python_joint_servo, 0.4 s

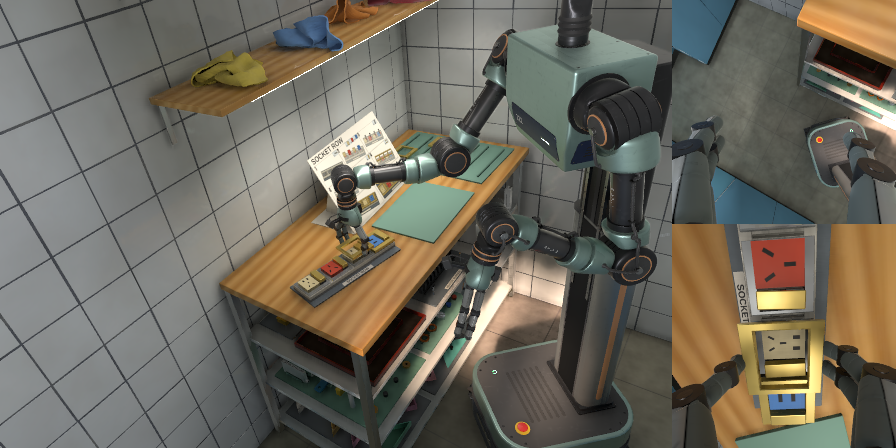R joints 31 -4 64 -3 -95 60, 581 -206 73, 0 0 -100, 52 -85 0, 80, tips 0 -50 145, 12 47 147, -12 47 147. L joints -12 5 135 5 -105 72, 385 248 168, 29 0 -96, -35 -93 -11, 126, tips 0 75 145, 12 -74 147, -12 -74 147. Torso joints 837. Base. Camera 660 1051 1011, -2 -83 -56, -98 13 -15
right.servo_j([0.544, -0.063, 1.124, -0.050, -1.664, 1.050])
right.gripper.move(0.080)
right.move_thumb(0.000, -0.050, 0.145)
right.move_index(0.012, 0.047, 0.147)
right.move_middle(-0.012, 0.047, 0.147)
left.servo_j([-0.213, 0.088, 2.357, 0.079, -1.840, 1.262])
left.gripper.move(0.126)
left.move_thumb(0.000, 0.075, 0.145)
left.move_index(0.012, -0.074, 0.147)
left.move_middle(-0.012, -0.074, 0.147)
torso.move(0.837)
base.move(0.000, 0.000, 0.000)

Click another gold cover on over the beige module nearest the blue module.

right.servo_j([0.543, -0.060, 1.124, -0.048, -1.664, 1.049])
right.gripper.move(0.065)
right.move_thumb(0.000, -0.020, 0.141)
right.move_index(0.012, 0.023, 0.144)
right.move_middle(-0.012, 0.023, 0.144)
